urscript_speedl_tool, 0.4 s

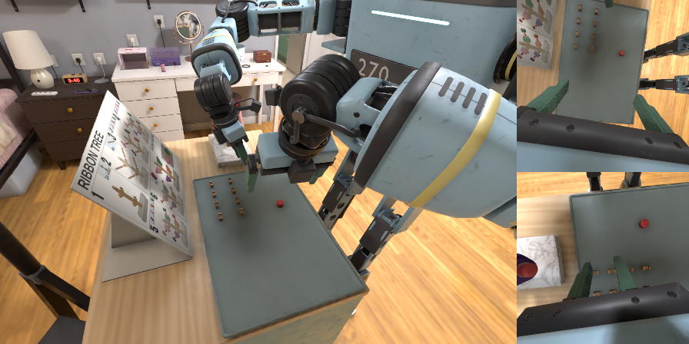R -31 413 586, 32 95 6, 42 -9 -90, 37. L 55 297 348, -9 93 36, 97 0 23, 110. Base. Camera 530, 2 62 78, 100 -4 0

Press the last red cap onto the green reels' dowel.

speedl(in_tool([0.069, 0.187, 0.098, 0.15, -0.04, 0.12]), a=5) # right
rq_move(170) # right
speedl(in_tool([0.000, 0.000, 0.000, 0.00, 0.00, 0.00]), a=5) # left
rq_move(0) # left
set_base([0.000, 0.000, 0.000])
